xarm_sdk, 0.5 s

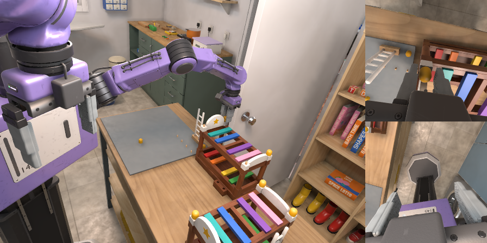R 348 -90 544, 0 0 -100, 0 -100 0, 94. L 397 689 220, 0 0 -100, 87 -48 0, 30. Base. Camera 644 -273 793, -37 76 -54, 87 49 10
right.set_servo_cartesian([347.8, -89.8, 544.3, 180.0, 0.0, -0.1])
right.set_gripper_position(850)
left.set_servo_cartesian([397.3, 689.1, 219.6, 179.8, 0.1, 61.0])
left.set_gripper_position(268)
base.move(0.0, 0.0, 0.0)

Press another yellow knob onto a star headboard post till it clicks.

right.set_servo_cartesian([347.8, -89.8, 544.1, 180.0, 0.0, -0.1])
left.set_servo_cartesian([396.9, 688.6, 241.7, 179.7, 0.0, 61.0])
base.move(-0.1, 0.0, 0.0)
